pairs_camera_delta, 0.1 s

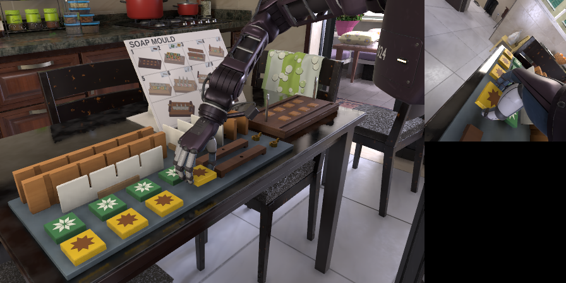R -26 68 715, 2 91 41, -70 30 -64, 49, tips 13 9 105, 18 71 105, 3 71 105, -11 70 102, -23 68 92. Base. Camera 1166, -1 -91 -42

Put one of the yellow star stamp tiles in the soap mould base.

position x=+26 y=-35 z=+22 rotation rx=-1.2 ry=+4.2 rz=+0.6 grip=-14 thumb thumb_x=+1 thumb_y=+15 thumb_z=-1 index index_x=+0 index_y=-8 index_z=-1 middle middle_x=+0 middle_y=-5 middle_z=-1 ring ring_x=+0 ring_y=-3 ring_z=+0 little little_x=+0 little_y=+0 little_z=+0 | base forward=+0 left=+0 turn_left=+0.0
